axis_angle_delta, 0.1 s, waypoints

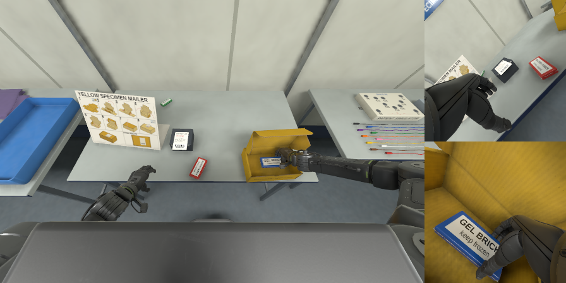R 463 -355 816, 0 0 -100, 100 8 0, 55, tips 13 -7 104, 18 60 105, 3 60 106, -11 59 102, -23 57 92. L 311 260 924, 21 -3 -98, -97 14 -21, 62, tips 13 -2 104, 18 -76 105, 3 -77 105, -10 -77 102, -23 -79 90. Base. Head 0 57. Camera 121 0 1527, 54 0 -84, 0 -100 0

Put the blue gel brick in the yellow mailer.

right position: 0.0 0.0 -1.7; rotation: -0.29 -0.82 -0.50 0.2; gripper: 4.0; thumb: -0.1 1.7 0.3; index: 0.0 -0.9 -0.2; middle: 0.1 -0.5 -0.1; ring: 0.0 -0.3 0.0; little: 0.0 0.0 0.0
left position: 0.0 0.0 0.0; gripper: 6.2; thumb: 0.0 0.0 0.0; index: 0.0 -0.1 0.0; middle: 0.0 0.0 0.0; ring: 0.0 -0.1 -0.1; little: -0.1 -0.1 0.0
base: -0.1 0.0 -0.1
head: -0.2 -0.1
